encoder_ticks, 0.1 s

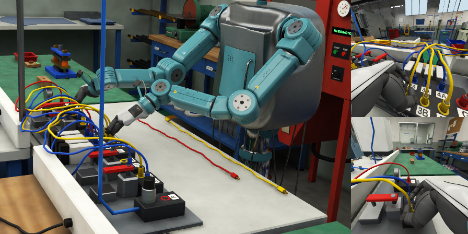R joints 47 1 -10 52 -44 -84 134, 636 -352 84, 60 -24 -77, -37 -93 0, 7, tips 18 31 106, 18 63 108, 6 43 74. L joints 44 4 -55 76 -9 -65 112, 605 -9 83, 42 -49 -77, -77 -64 -1, 6, tips 18 -31 106, 18 -63 108, 7 -43 74. Torso joints 384. Base. Camera 1218 1559 633, -46 -84 -28, -88 46 6
2578,2055,1931,2645,1547,1090,3575,7,18,31,106,18,63,108,6,43,74,2545,2092,1420,2912,1943,1304,3326,6,18,-31,106,18,-63,108,7,-43,74,384,0,0,2048

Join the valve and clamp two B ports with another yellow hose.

2579,2056,1932,2644,1547,1091,3576,2,17,35,106,18,58,108,7,44,74,2546,2090,1420,2907,1943,1307,3327,1,18,-35,106,19,-58,108,7,-43,74,384,0,0,2048
